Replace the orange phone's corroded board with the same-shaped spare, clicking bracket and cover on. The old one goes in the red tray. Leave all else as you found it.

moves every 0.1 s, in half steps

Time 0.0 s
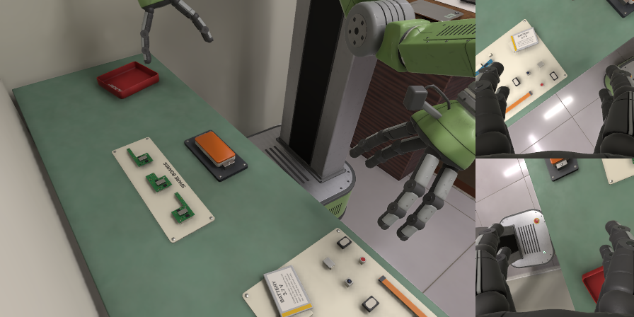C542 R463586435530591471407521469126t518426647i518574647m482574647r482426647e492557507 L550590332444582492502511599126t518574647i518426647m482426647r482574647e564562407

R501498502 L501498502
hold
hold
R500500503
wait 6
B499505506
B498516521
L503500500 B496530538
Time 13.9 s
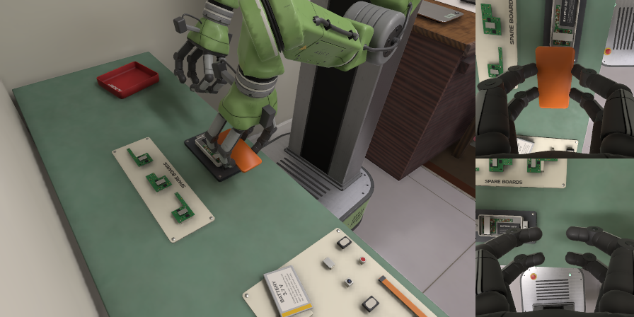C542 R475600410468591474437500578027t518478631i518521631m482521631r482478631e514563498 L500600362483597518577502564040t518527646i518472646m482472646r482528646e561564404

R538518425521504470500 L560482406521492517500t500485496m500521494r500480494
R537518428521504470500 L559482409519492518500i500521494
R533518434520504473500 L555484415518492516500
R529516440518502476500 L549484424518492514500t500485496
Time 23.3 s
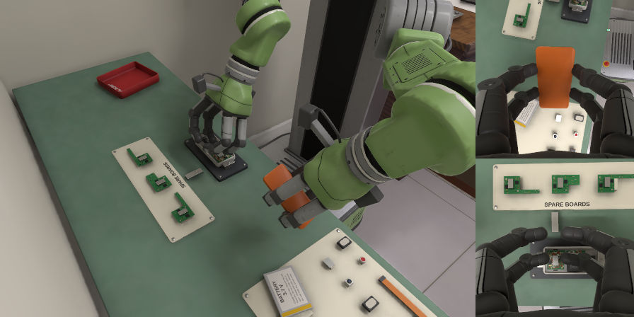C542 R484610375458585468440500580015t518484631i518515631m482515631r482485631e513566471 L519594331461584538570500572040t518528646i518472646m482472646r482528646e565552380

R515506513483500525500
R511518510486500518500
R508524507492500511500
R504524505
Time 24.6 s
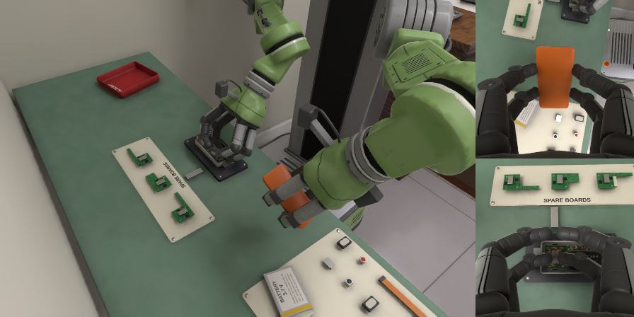C542 R486616377446574460440500580004t518490631i518510631m482510631r482490631e515571479 L519594331461584538570500572040t518528646i518472646m482472646r482528646e565552380

Rt500504500i500495500m500499500r500501500
R501498502t500504500i500495500m500500499r500500499
R501486502t500500499i500498499m500496498r500504498
R499470503t500500498i500497497m500495497r500505497
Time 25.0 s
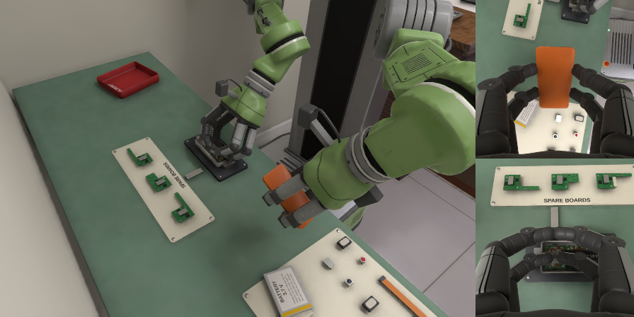C542 R486615377446574460440500580000t518493632i518506632m482510631r482490631e515570479 L519594331461584538570500572040t518528646i518472646m482472646r482528646e565552380

R491452513498502501500r500505498
R479444525500506500500i500498498
R457460549500514500500
R436484572500522500500
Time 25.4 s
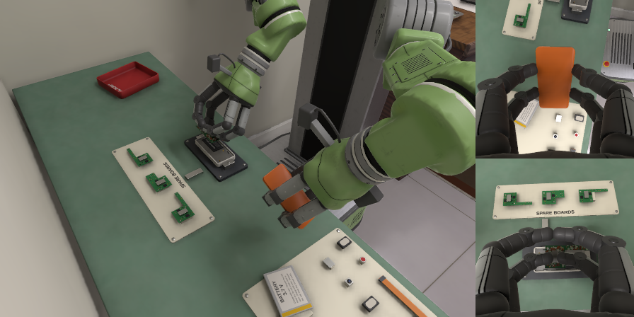C542 R481605382444574463444500583000t518492630i518506630m482510631r482490631e514569482 L519594331461584538570500572040t518528646i518472646m482472646r482528646e565552380

R428496582500524500500
R426498583501524502500
R427500585501526502500
R427500585501526502500
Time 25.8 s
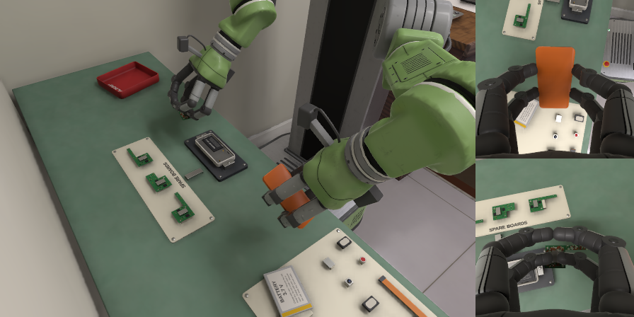C542 R465604401439575473460500592000t518492630i518506630m482510631r482490631e513570493 L519594331461584538570500572040t518528646i518472646m482472646r482528646e565552380

R426500583501526502500
R426500583501526502500
R426498583501526502500
R426498583501526502500
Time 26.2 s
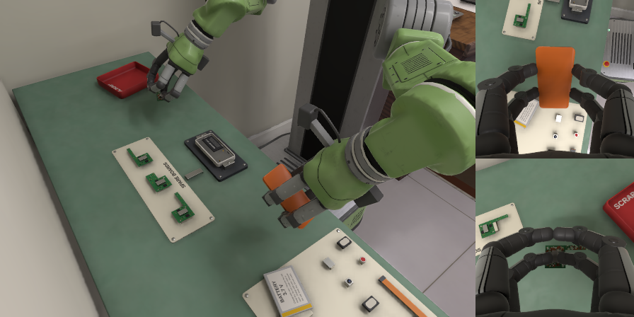C542 R449604419435574485478500598000t518492630i518506630m482510631r482490631e514570500 L519594331461584538570500572040t518528646i518472646m482472646r482528646e565552380

R426500583500526500500
R426500583500526500500 Li501521493
R426500583501524502500
R426500583501524502500
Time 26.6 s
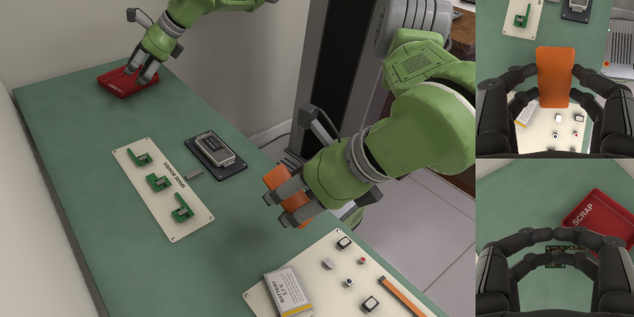C542 R432604437434575497497500600000t518492630i518506630m482510631r482490631e516570502 L519594331461584538570500572040t518528646i518472646m482472646r482528646e565552380

R426500583501526502500
R427500580501524502500
R436504572501520502500
R449510557501518502500
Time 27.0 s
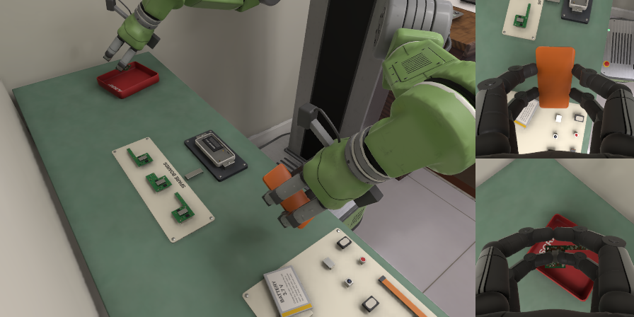C542 R417605454434575509513500599000t518492630i518506630m482510631r482490631e515570499 L519594331461584538570500572040t518528646i518472646m482472646r482528646e565552380

R470518534
R487522515501504502500
R498516505
R501510502
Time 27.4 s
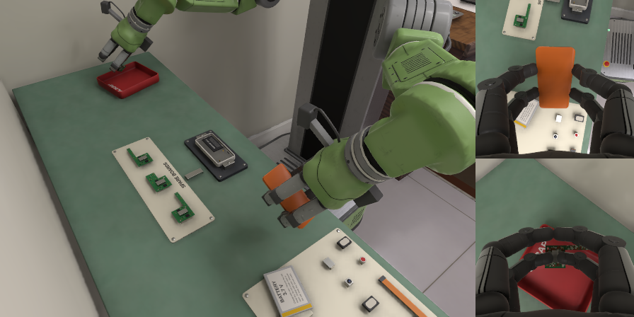C542 R413608459434574512518500598000t518492630i518506630m482510631r482490631e515571498 L519594331461584538570500572040t518528646i518472646m482472646r482528646e565552380

hold
hold
hold
R509512500
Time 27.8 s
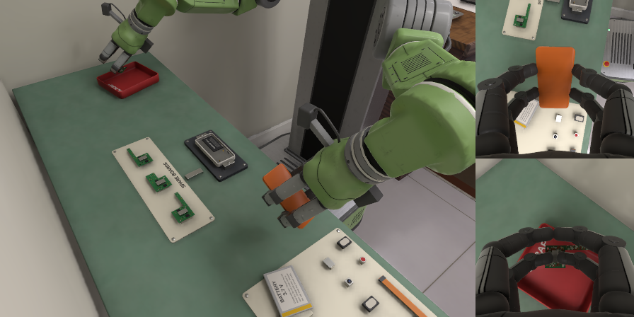C542 R413609458434574512518500598000t518492630i518506630m482510631r482490631e515571498 L519594331461584538570500572040t518528646i518472646m482472646r482528646e565552380

R515526500500502500500
R511534499
R504534500
R503528501
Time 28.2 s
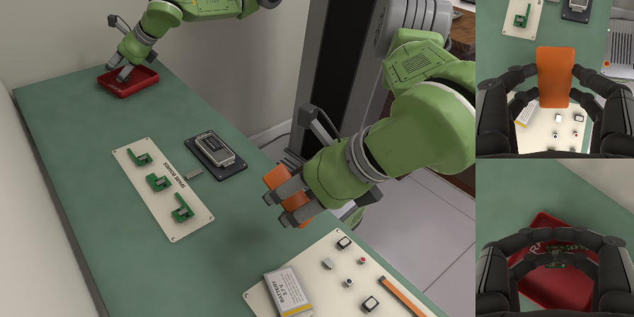C542 R415617458434574513519500598000t518492630i518506630m482510631r482490631e516572499 L519594331461584538570500572040t518528646i518472646m482472646r482528646e565552380

R501520502
R500510500
R501504502
hold
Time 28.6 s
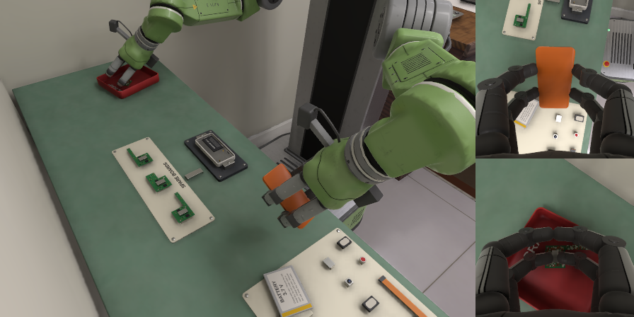C542 R415619458434574513519500598000t518492630i518506630m482510631r482490631e516572499 L519594331461584538570500572040t518528646i518472646m482472646r482528646e565552380

R501500502
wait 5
Ri500499499
Rt500498500i500502500m500498498r500502498
Rt500495501i500507501m500503499r500497499
Rt500493501i500509501m500505500r500495500
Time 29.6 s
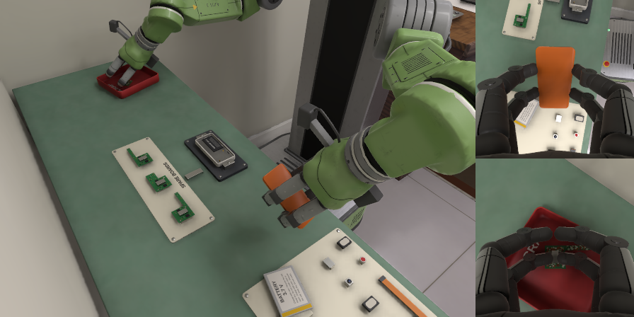C542 R415619458434574513519500598005t518489631i518509630m482511630r482489630e516572499 L519594331461584538570500572040t518528646i518472646m482472646r482528646e565552380

Rm500505500r500495500
Rt500497500
hold
hold
R501492502
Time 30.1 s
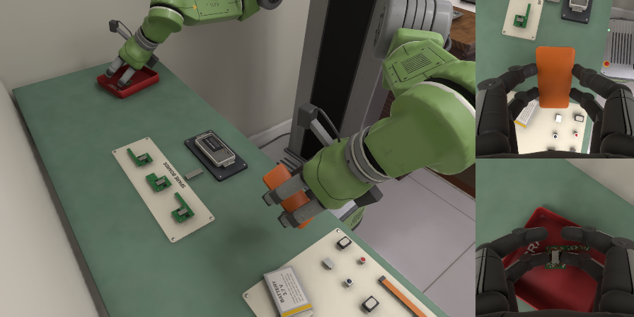C542 R415619458434574513519500598014t518485631i518515631m482515631r482485631e516572499 L519594331461584538570500572040t518528646i518472646m482472646r482528646e565552380

R501474502
R502456495500498500500
R511442475500492500500
R519444451500486500500
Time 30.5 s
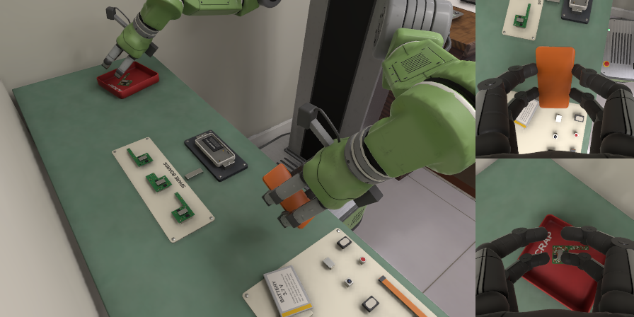C542 R417609454433574510515500599014t518485631i518515631m482515631r482485631e515571499 L519594331461584538570500572040t518528646i518472646m482472646r482528646e565552380

R527468426500478500500
R531490406499472498500
R535498400499470498500
R537498399500470500500
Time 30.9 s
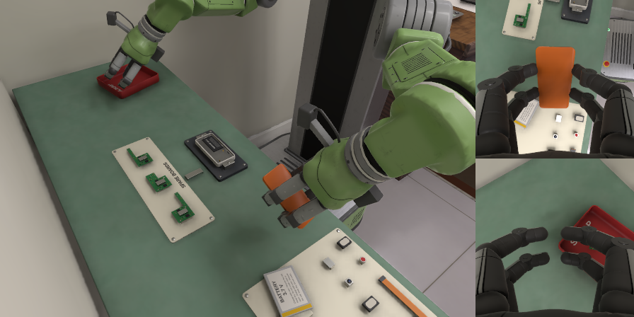C542 R424606433433574497495499600014t518485631i518515631m482515631r482485631e513571496 L519594331461584538570500572040t518528646i518472646m482472646r482528646e565552380

R537498399498470501500
R536498402497470499500
R536498402499468498500
R535498400499468498500
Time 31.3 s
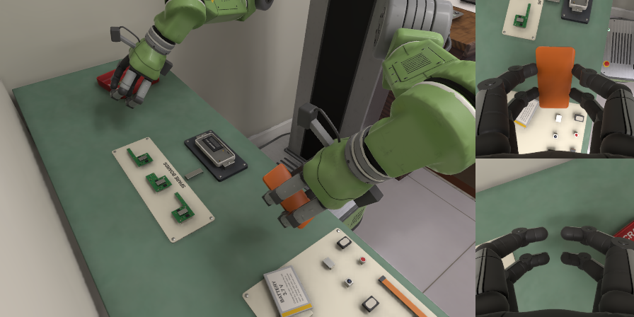C542 R432606410436574482472499596015t518485631i518515631m482515631r482485631e509570490 L519594331461584538570500572040t518528646i518472646m482472646r482528646e565552380

R535498400497468499500
R535498400497468499500
R534498403500470500500
R532500408500472500500
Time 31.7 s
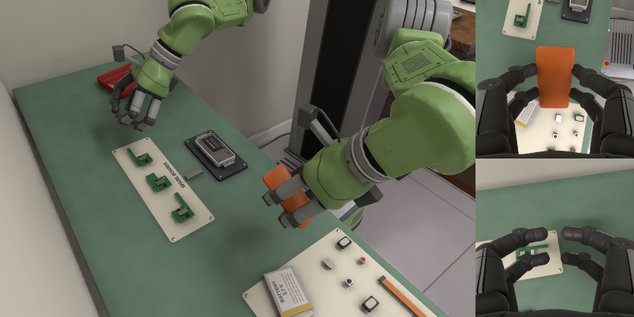C542 R439605387441574468451499587015t518485631i518515631m482515631r482485631e506569480 L519594331461584538570500572040t518528646i518472646m482472646r482528646e565552380

R528506418497476499500
R520512440497480499500
R512518468
R505520491499496498500
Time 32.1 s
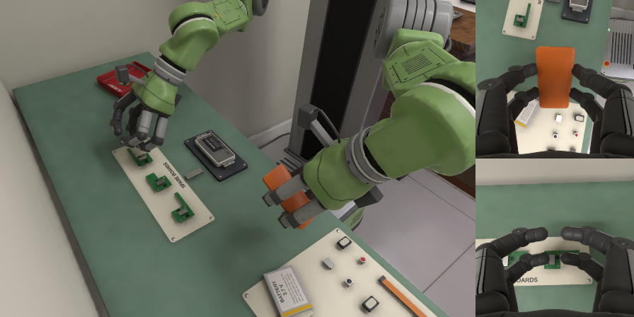C542 R444609376445574462442499581015t518485631i518515631m482515631r482485631e504568473 L519594331461584538570500572040t518528646i518472646m482472646r482528646e565552381

R501514502
R499508503
hold
hold
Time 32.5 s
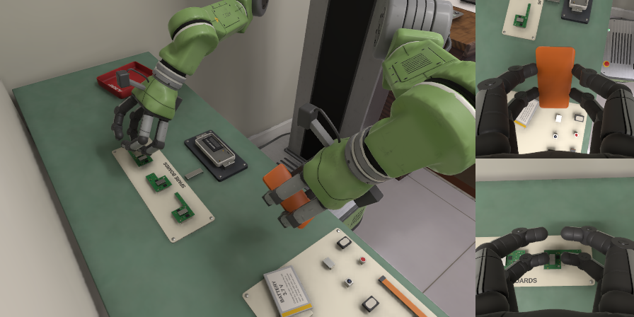C542 R443611376446575461442500581015t518485631i518515631m482515631r482485631e504568473 L519594331461584538570500572040t518528646i518472646m482472646r482528646e565552381

R503514501498500501500
R507530501
R507532501
R503524501
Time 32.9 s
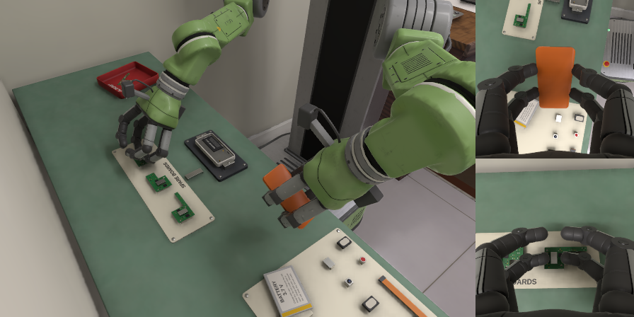C542 R445616376446574461442500581015t518485631i518515631m482515631r482485631e505569473 L519594331461584538570500572040t518528646i518472646m482472646r482528646e565552381

R501514502
R500508504
hold
hold
R501498502
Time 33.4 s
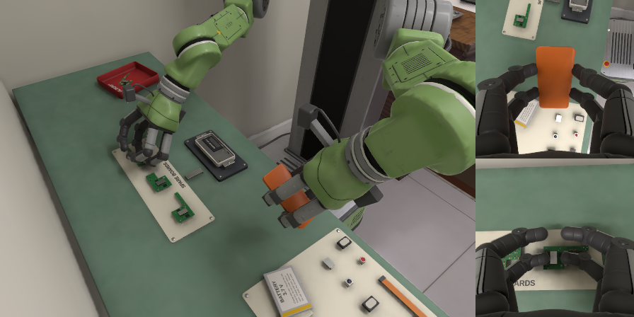C542 R445618376446574461442500581015t518485631i518515631m482515631r482485631e505570473 L519594331461584538570500572040t518528646i518472646m482472646r482528646e565552381

hold
Rt500504500i500497500m500497500r500503500
Rt500506500i500495500m500495500r500505500
Rt500506500i500495500m500495500r500505500
Rt500504500i500495500m500495500r500505500
Rt500503500i500495500m500495500r500505500
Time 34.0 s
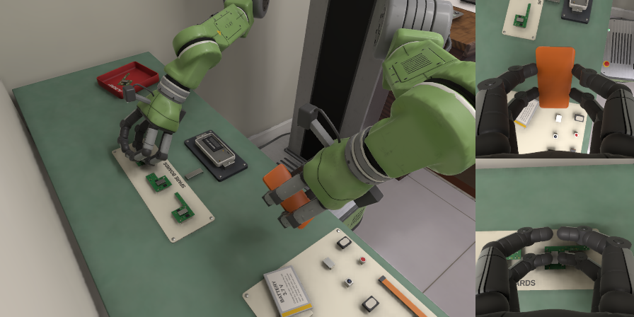C542 R445618376446574461442500581004t518491631i518511631m482511631r482489631e505570473 L519594331461584538570500572040t518528646i518472646m482472646r482528646e565552381

Rt500503500i500495500m500498500r500502500
R501498502t500504500i500495500m500500499r500500499
R499488503t500501498i500496497m500494496r500506496
R501474502t500502497i500495496m500492496r500508496
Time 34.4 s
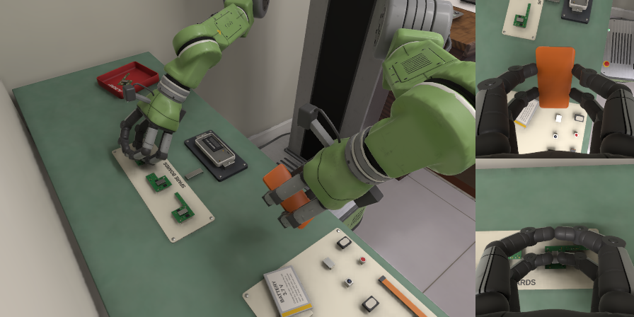C542 R445617376446574461442500581000t518494631i518506631m482510631r482490631e505569473 L519594331461584538570500572040t518528646i518472646m482472646r482528646e565552381

R508454503t500500498i500498497m500495497r500505497
R521444503i500499499m500495498r500505498
R554460502
R587482502
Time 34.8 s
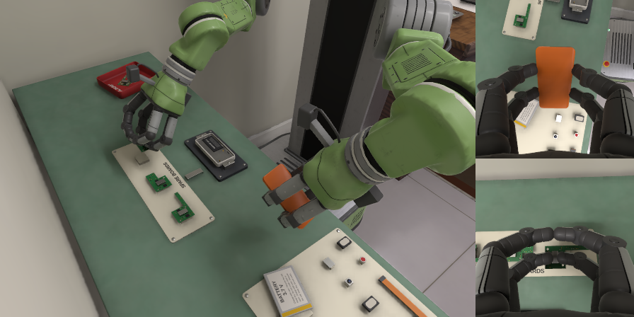C542 R451608376446574461442500581000t518493630i518506630m482510631r482490632e507568474 L519594331461584538570500572040t518528646i518472646m482472646r482528646e566552381

R601494504
R601498504
R598500503
R594502503500498500500
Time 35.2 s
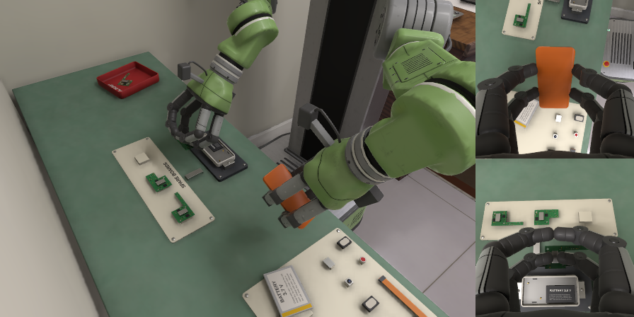C542 R470607376445574461442500581000t518493630i518506630m482510632r482490632e512569478 L519594331461584538570500572040t518528646i518472646m482472646r482528646e565552380

R579508503
R559514503 Lt500487497i501521493m501520494r501481494
R532518503
R510520502
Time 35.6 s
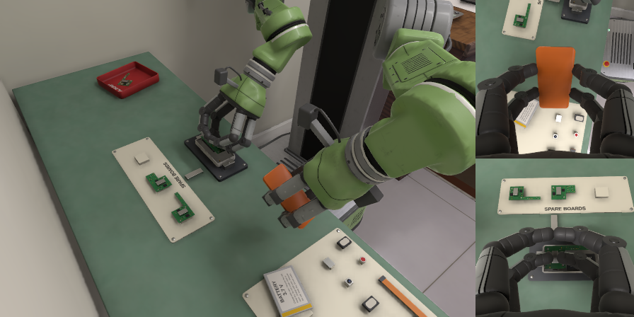C542 R486610376445574460441500581000t518493630i518506630m482510632r482490632e515570478 L519594331461584538570500572040t518528647i518472646m482472646r482528646e565552380

R501514502
R499508503
hold
hold
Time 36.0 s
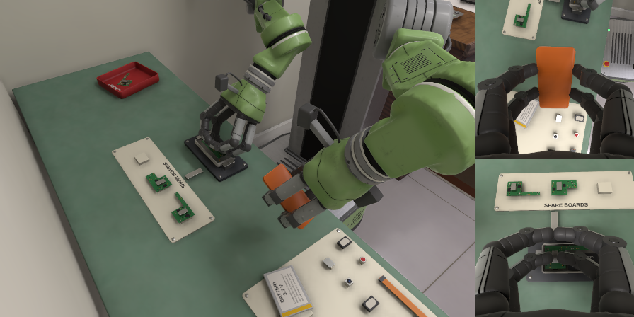C542 R486612376446574460441500581000t518493630i518506630m482510632r482490632e515570478 L519594331461584538570500572040t518528647i518472646m482472646r482528646e565552380

hold
R501506502
R501514502500502500500
R501514502
R500512504
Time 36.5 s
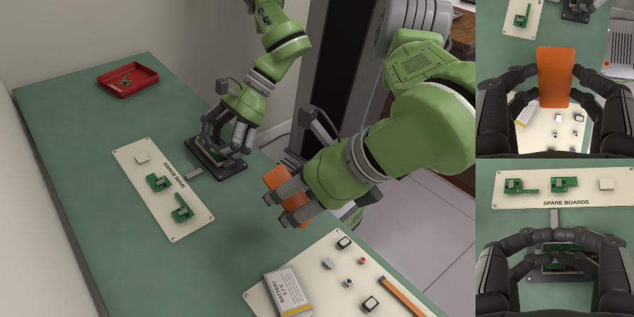C542 R486615376445574461442500581000t518493630i518506630m482510632r482490632e515570478 L519594331461584538570500572040t518528647i518472646m482472646r482528646e565552380

R500508504
R501504502r500505497
R501502502
hold
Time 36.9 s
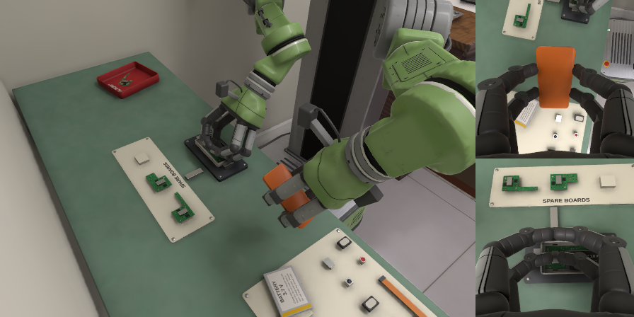C542 R486616377445574461442500581000t518493630i518506630m482510632r482490631e515570478 L519594331461584538570500572040t518528647i518472646m482472646r482528646e565552380

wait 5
Rt500500499i500499499m500496497r500504497
Rt500497500i500503500m500499498r500500498
Rt500494501i500507501m500503499r500496499
Rt500493501i500508501m500505500r500495500
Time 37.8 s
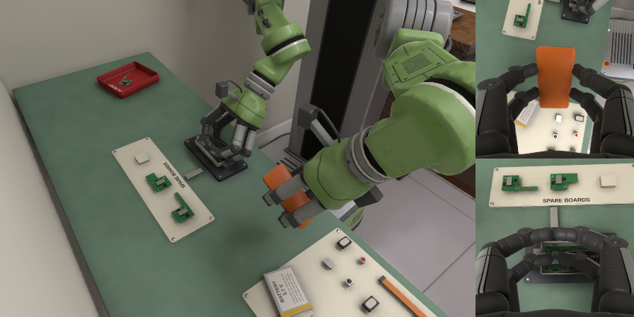C542 R486616377445574461442500581003t518490630i518509630m482510630r482490630e515570478 L519594331461584538570500572040t518528647i518472646m482472646r482528646e565552380

Rm500505500r500494501
Rr500494501
Ri500502500m500501500r500495502
Rr500495502
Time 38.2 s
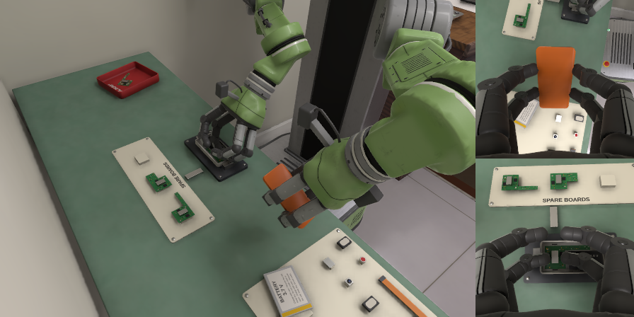C542 R486616377445574461442500581014t518485631i518515631m482515631r482486629e515570478 L519594331461584538570500572040t518528647i518472646m482472646r482528646e565552380

R500490500
R498472501499500498500
R495464498504500494500r500498501
R489472494512500483500r500502500
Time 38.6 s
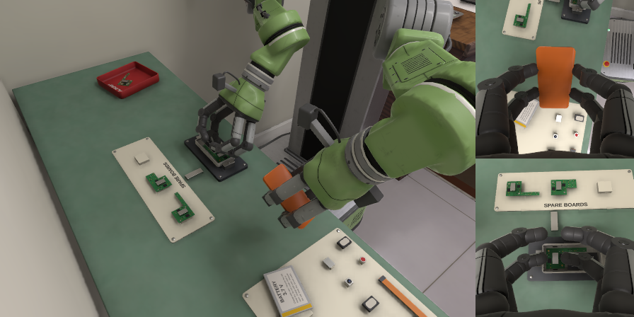C542 R486611376449577463441500581015t518485631i518515631m482515631r482482631e515569477 L519594331461584538570500572040t518528647i518472646m482472646r482528646e565552380

R483484488519500474500
R481494487521500470500
R481502487521500470500
R481504487521498470500
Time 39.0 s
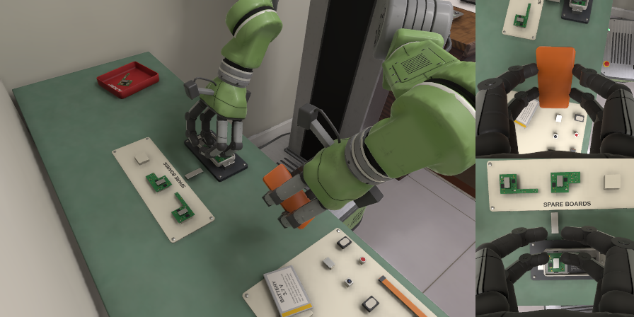C542 R482611373467592476441500581015t518485631i518515631m482515631r482485631e511564466 L519594331461584538570500572040t518528647i518472646m482472646r482528646e565552380

R481504487521498470500
R481504487521500470500
R482506489522500472500
R482504491519498475500
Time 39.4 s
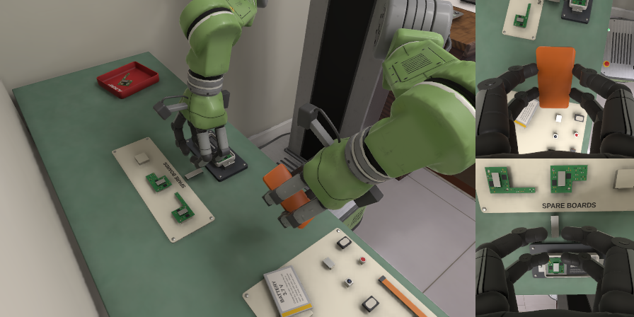C542 R478613371489599493441499580015t518485631i518515631m482515631r482485631e504556452 L519594331461584538570500572040t518528647i518472646m482472646r482528646e565552381

R486502493514500478500
R490502493510500484500
R494500496507500490500
R497498499502500495500
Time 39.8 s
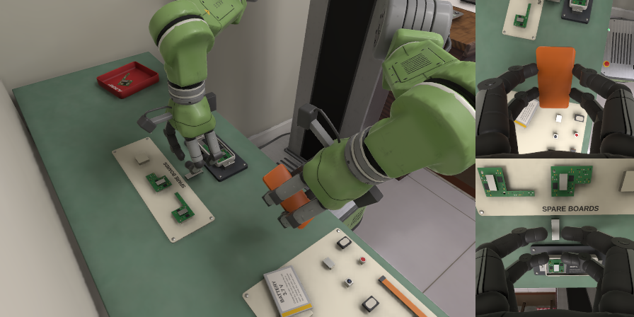C542 R477613369499600500440500580015t518485631i518515631m482515631r482485631e498550444 L519594331461584538570500572040t518528647i518472646m482472646r482528646e566552381

hold
R500500504500500500500
hold
R499498503
Lt500486496i501520493m501520494r501480494
R499506503t500498500i500502500m500502500r500498500
R499522503
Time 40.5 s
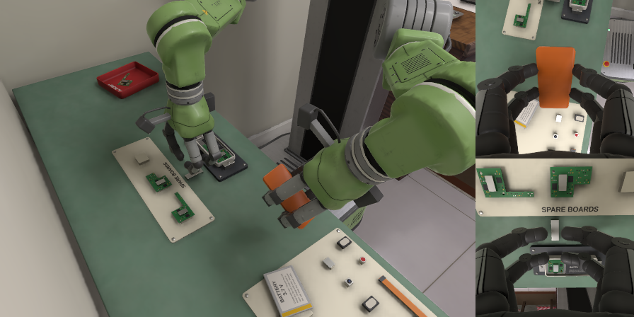C542 R476614369500600500440500580016t518484631i518516631m482515631r482484631e498550444 L519594331461584538570500572040t518528647i518472646m482472646r482528646e565552381

R499532503
R501536502
R501532502
R501522502
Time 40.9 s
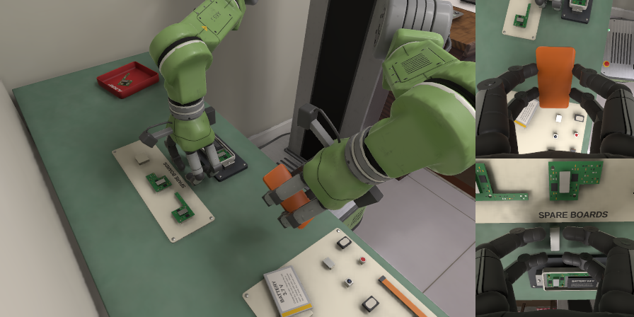C542 R476622369500600500440500580019t518483631i518517631m482517631r482483631e498551443 L519594331461584538570500572040t518528647i518472646m482472646r482528646e566552381

R499512503
R499506503
R499502503
R502500504
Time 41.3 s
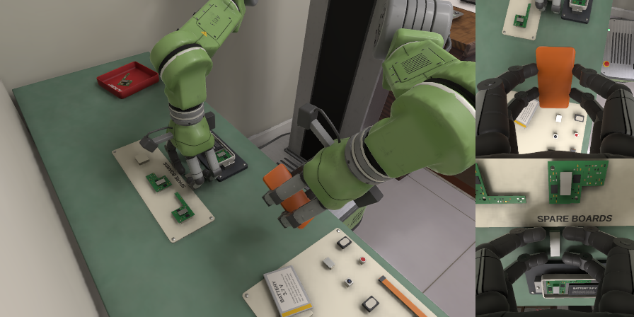C542 R476624369500600500440500580019t518483631i518517631m482517631r482483631e498552443 L519594331461584538570500572040t518528647i518472646m482472646r482528646e566552381

hold
hold
hold
Rt500506500i500495500m500495500r500506500
Li501520494m501520494r501480494
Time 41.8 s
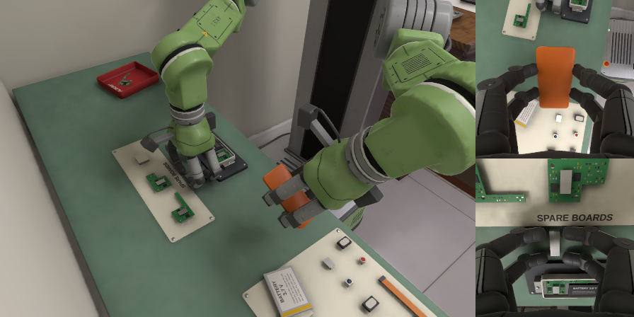C542 R476624369500600500440500580017t518484631i518516631m482516631r482484631e498552443 L519594331461584538570500572040t518528647i518472646m482472646r482528646e566552381

Rt500505500i500495500m500495500
Rt500503500i500495500m500495500r500506500
Rt500498500i500499500m500499500r500506500
Rt500501498i500496497m500496497r500505497
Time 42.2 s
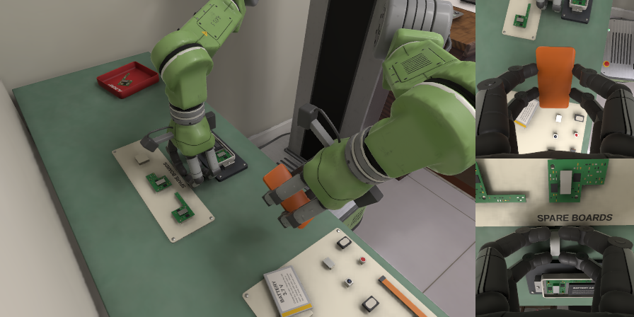C542 R476624369500600500440500580008t518488631i518512631m482512632r482489632e498552443 L519594331461584538570500572040t518528647i518472646m482472646r482528646e566552381

Ri500495496m500494496r500505495
Rr500505496
Rt500502499i500495498
Rt500503498i500495497r500507496
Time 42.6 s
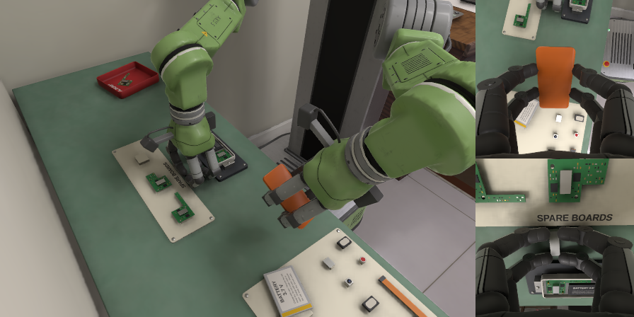C542 R476624369500600500440500580008t518488630i518511630m482512630r482489631e498552443 L519594331461584538570500572040t518528647i518472646m482472646r482528646e566552381

R499492503t500504498i500494497m500493496
R499476503i500493496m500492496r500508495
R504458505t500505498i500492496m500491496r500509495
R515444513t500505497i500491495m500490495r500510494
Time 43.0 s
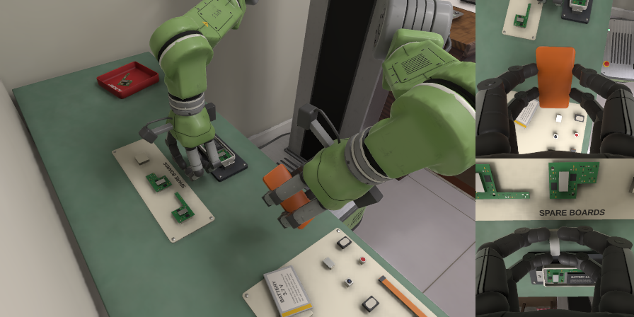C542 R477618370500600500440500580007t518488630i518511630m482512631r482489631e498551444 L519594331461584538570500572040t518528647i518472646m482472646r482528646e566552381

R532448525t500506497r500511494
R551470538t500506496i500490494m500489494r500511493
R557494542502502499500t500507496i500489493m500488493r500512493
R546508538
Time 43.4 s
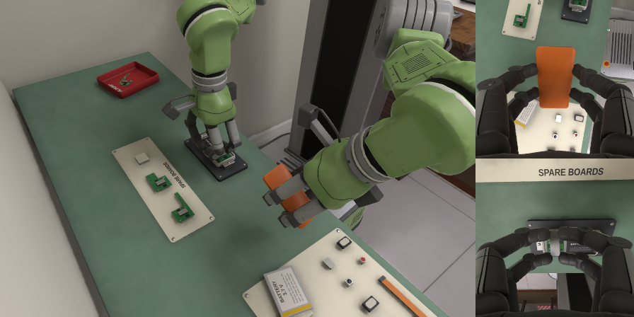C542 R487613377500600500441500581007t518488630i518511630m482512630r482489631e503555452 L519594331461584538570500572040t518528647i518472646m482472646r482528646e566552381

R532514525
R514518511
R504516505
R501508502
